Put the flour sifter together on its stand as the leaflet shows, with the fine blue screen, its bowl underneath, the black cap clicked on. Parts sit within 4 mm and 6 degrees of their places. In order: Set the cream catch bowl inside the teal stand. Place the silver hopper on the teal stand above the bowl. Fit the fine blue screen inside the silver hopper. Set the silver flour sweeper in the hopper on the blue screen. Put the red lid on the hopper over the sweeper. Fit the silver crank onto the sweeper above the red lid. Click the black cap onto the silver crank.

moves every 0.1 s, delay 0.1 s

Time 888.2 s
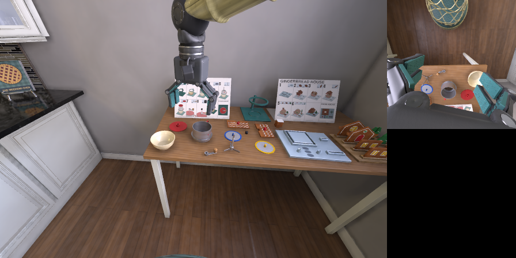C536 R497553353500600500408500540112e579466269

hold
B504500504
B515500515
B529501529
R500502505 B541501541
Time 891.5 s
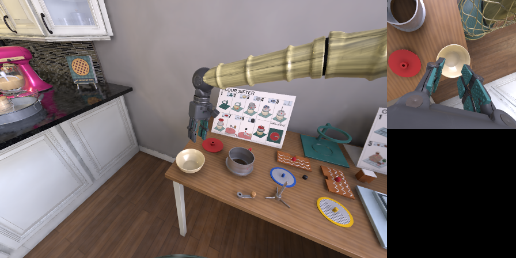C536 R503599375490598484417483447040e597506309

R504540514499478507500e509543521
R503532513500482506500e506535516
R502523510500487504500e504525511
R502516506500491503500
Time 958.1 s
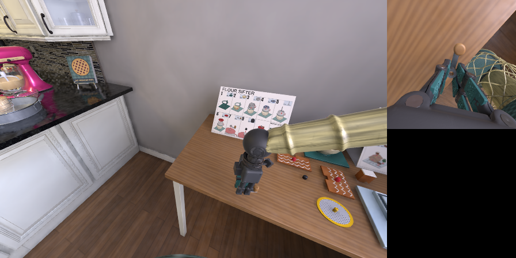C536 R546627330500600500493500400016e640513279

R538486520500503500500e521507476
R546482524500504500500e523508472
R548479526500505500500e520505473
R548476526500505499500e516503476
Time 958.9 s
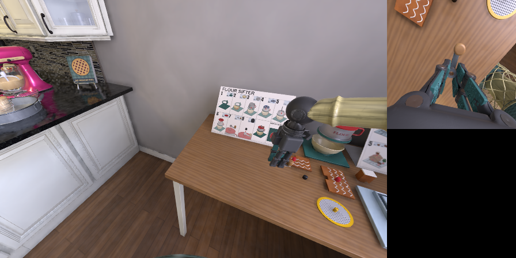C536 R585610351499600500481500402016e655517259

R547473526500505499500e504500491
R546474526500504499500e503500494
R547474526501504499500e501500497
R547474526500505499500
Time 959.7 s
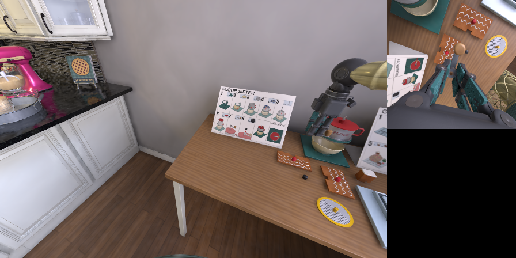C536 R628587373499600499467499405016e657518256

R549481528500505499500e494503517
R549484528500504499500e492504520
R550488528500504498500e491506523
R550491527501505498500e490507526
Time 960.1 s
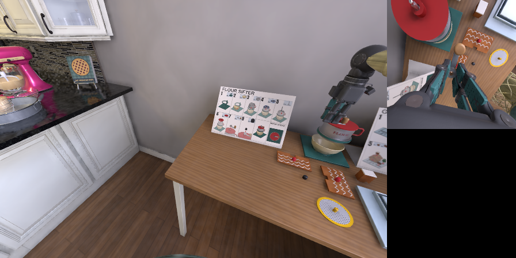C536 R647580383499600499462499408016e655520263

R543495525501504499500e490509525
R535499520501503499500e492510524
R525501515500502498500e493509518
R516501511
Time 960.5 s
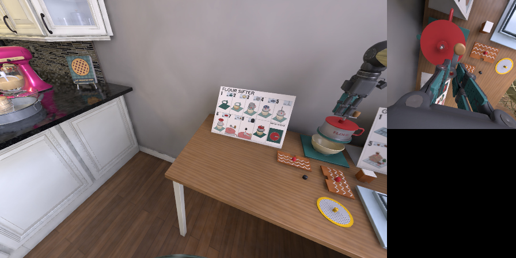C536 R668578394499600500456499410016e651524274

R509501507500501499500
R504500504
R501500501
hold
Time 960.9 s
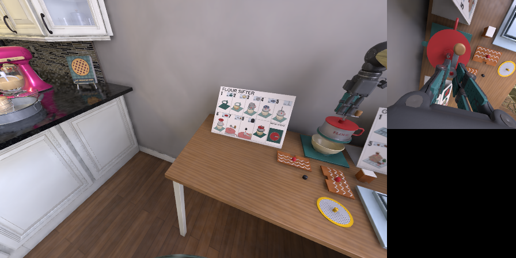C536 R672579397500600500455499411016e649527279

R499499500
hold
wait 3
R509500501
R519500502
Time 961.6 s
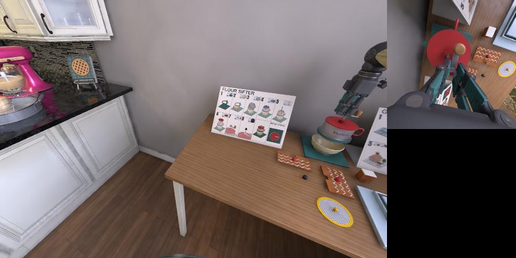C536 R672579397500600500455500411016e649527279

R518502501
R512503501501500499500
R505501500
hold
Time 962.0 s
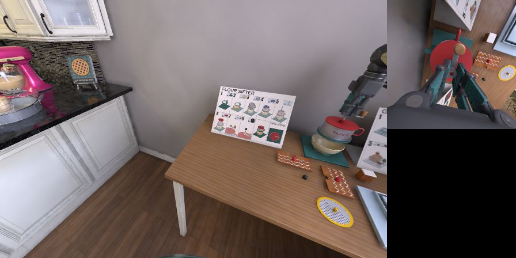C536 R680580397500600500455500411016e648529281

hold
hold
hold
hold
hold
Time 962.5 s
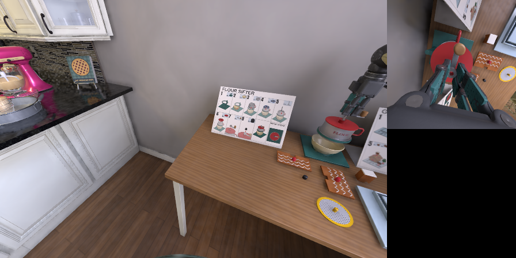C536 R680580397500600501455501411016e649529280

R499500500
R500502500
R500504500
R500504500500501500500
R499504500
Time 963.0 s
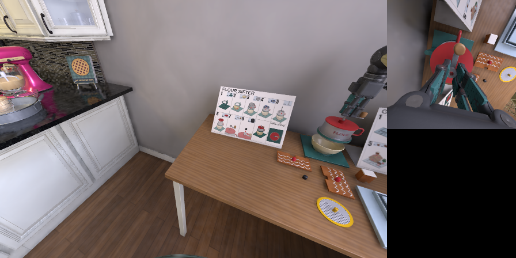C536 R680581397500600500455501411016e649529280

R499504500
R499503500
R500502501
hold
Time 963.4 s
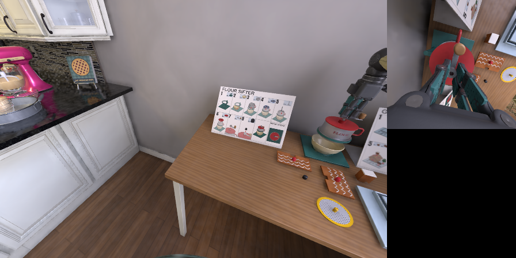C536 R680583397500600500454501411016e649530280

R498500500
hold
R498500499
R499500499
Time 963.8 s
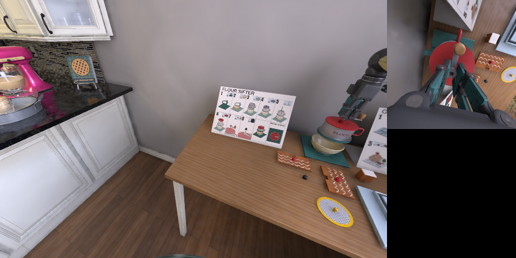C536 R680583397500600500454501411016e649530280

R500500499
R501500499
hold
R500500501
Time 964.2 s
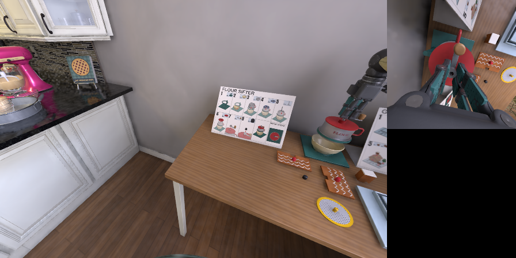C536 R680584397500600500454501411016e650530280

hold
R498500501
hold
R498500500
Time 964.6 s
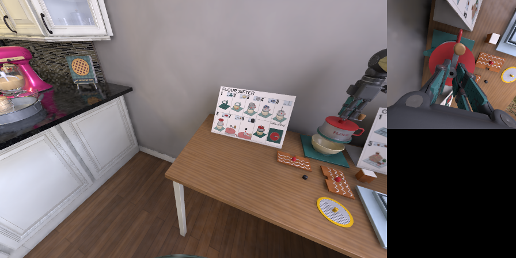C536 R680584397500600500454501411016e649530280

R498500499
R499500499
R500500500
R500502500
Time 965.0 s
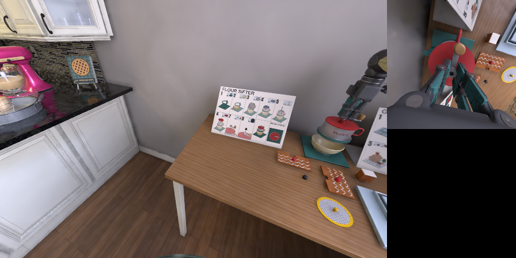C536 R680584397500600501454501411016e650530280

R500504500
R500505500
R499505500
R499504500
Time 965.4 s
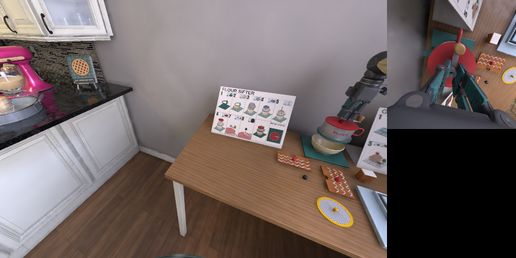C536 R680586397500600500454500411016e650531280

hold
R500501500
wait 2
R500501500500500500516
hold
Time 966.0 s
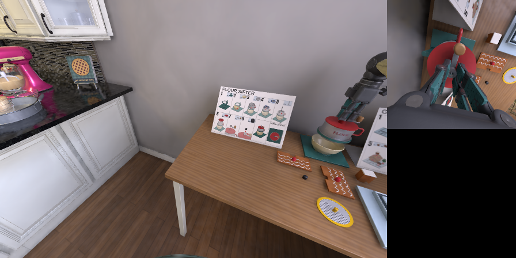C536 R680587397500600500454501411016e650531280

hold
hold
R499496500
R499487500e499499501
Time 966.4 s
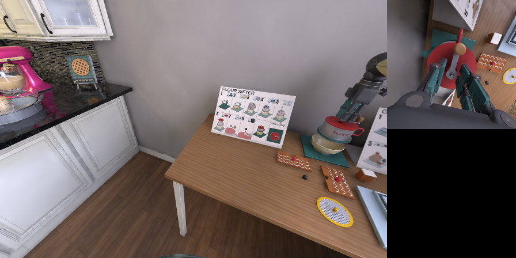C536 R680587397500600500454500411032e650531280

R496476498
R489465492500501500500
R480464483
R468482472500502500500e512481465
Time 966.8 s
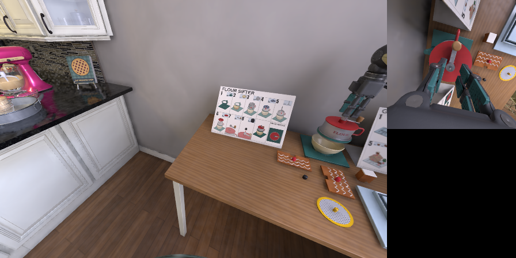C536 R678578396500600501454501411032e649527278

R461503465e519487457
R461517464499502501500e519494459
R462525466499502501500e516498464
R462531468499502501500e514502470
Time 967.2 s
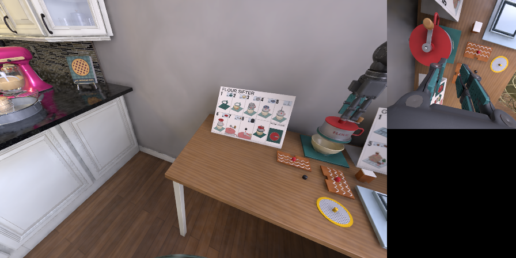C536 R663576382501600501451501413032e655521261

R464534469499502501500e514506473
R467538471500502501500
R469541473500502501500
R471543474499502501500
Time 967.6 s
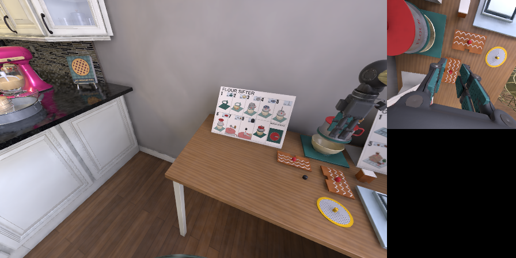C536 R647591369501600501449501414032e661522249

R472545476499502501500e509513491
R474548478e510516493
R477547480500501501500e508515496
R482541484500502501500e505512499
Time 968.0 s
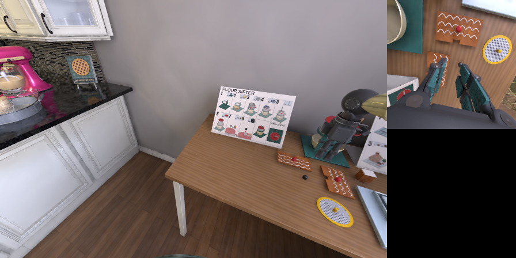C536 R635611358501600500446501416032e665527244

R486533489e504510501
R491523492
R494516495500501500500
R496509497
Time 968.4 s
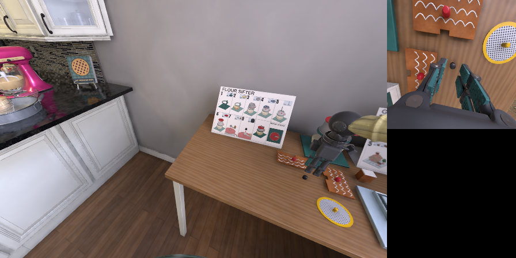C536 R629626352500600500445500416032e667531244

R498504498
R499501499
hold
hold
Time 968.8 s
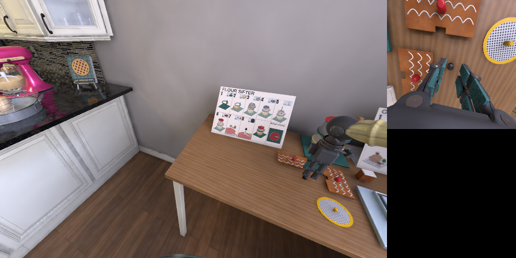C536 R628629351500600500444500417032e667531244

hold
hold
R500500500
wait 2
R499506501
R499513502
R499518502
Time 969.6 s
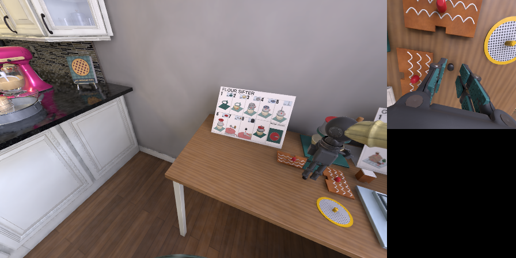C536 R628631352500600500444500417032e667532245

R499518500e502509505
R499514499
R500509500
hold
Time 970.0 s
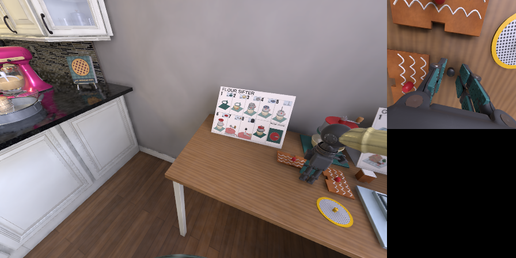C536 R628638352500600500444500417032e667535247

R499501500
hold
hold
R499500500500500500468
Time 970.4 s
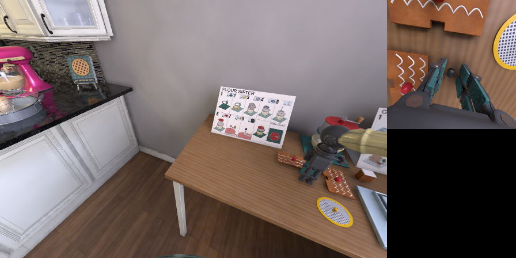C536 R628639352500600500444500417032e668535248

hold
R500499500
hold
hold
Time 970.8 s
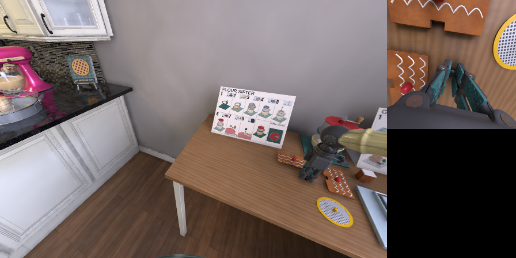C536 R628639352500600500444500417013e668535247

hold
R499499500
R499495500
R499489500
R499482500
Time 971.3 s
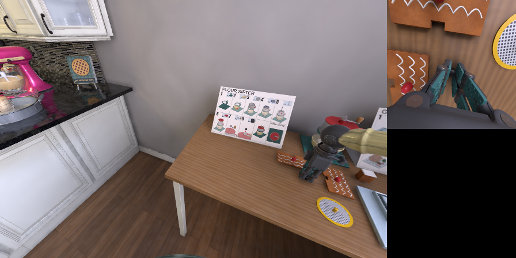C536 R628638352500600500444500417013e667535247

R500477500e499494494
R500479500
R500485500
R499492501
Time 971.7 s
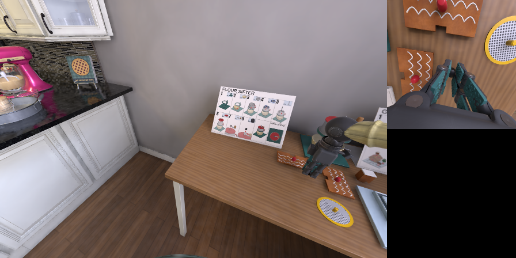C536 R628630352500600500444500417013e667532245

R499497500
hold
hold
hold
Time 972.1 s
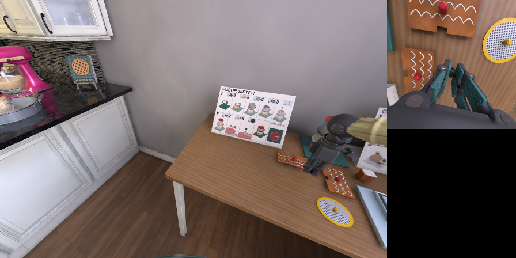C536 R628627352500600500444500417013e667531244

hold
R508492508500499500500
R518482518500498500500
R526471525500498500500e496497508
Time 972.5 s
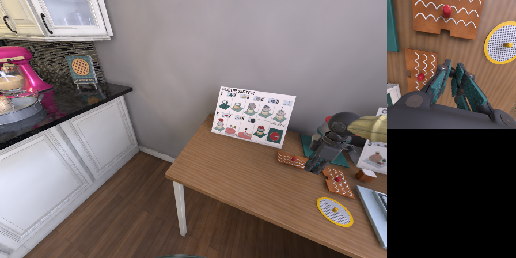C536 R631625354500600500445500416013e667530245

R530463529500497500500e495495510
R532457529500497500500e493492512
R531455529500497499500e491490514
R529455528500497499500e489490516
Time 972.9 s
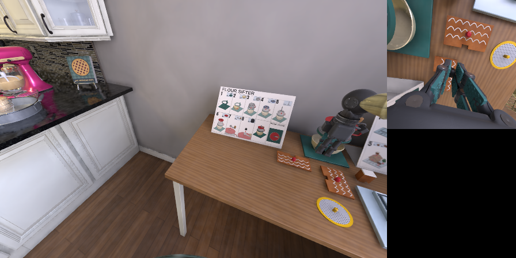C536 R642611365499600500448499414013e664528249

R529454528500497499500e488490518
R530455529500497499500e486491523
R531457530500497499500e485493526
R533460531501497499500e484496530
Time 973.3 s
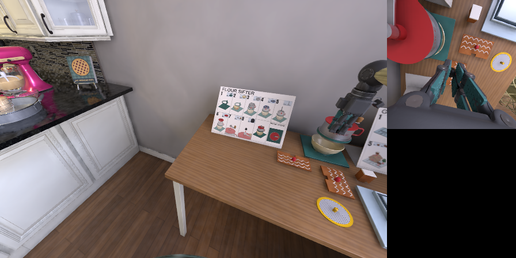C536 R658588379499600499453499412013e659524258

R534464532501497499500e481498534
R532475530500498499500e481504536
R528485527500498499500
R521495520
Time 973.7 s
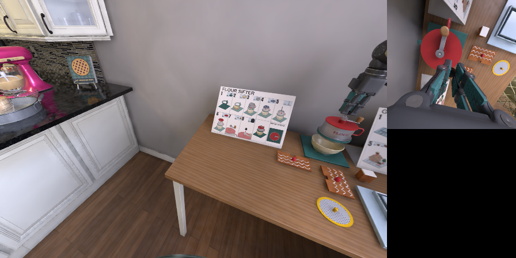C536 R673575393498600499457499410013e652524273

R515500514
R509502508500499498500
R504502505
hold
